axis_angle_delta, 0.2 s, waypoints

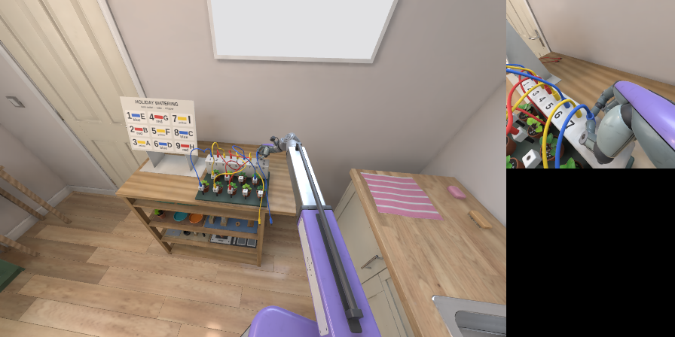R 786 422 1048, -49 52 -70, 81 57 -15, 0, tips 18 37 103, 19 60 104, 7 32 69, -8 29 63, -17 31 56. Base. Head 18 43. Camera 36 199 1686, 70 23 -68, 31 -95 0

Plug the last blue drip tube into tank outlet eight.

position: 0.0 0.0 -0.8; rotation: -0.46 -0.18 -0.87 0.4; thumb: 0.2 1.1 -0.7; index: 0.2 -0.8 -0.5; middle: 0.0 0.0 0.0; ring: -0.1 -0.1 -0.1; little: 0.0 0.0 0.0
base: -0.1 0.0 0.0
